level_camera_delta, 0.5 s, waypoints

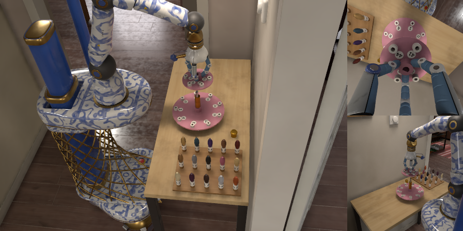R 11 1007 1167, 1 100 0, 27 -1 96, 26, tips 0 -20 146, 20 11 146, -17 11 146. Base. Camera 2070, -6 73 68, 100 9 0

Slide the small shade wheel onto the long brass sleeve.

R496529493499489501485t500514494i481489490m519489490 B500500500
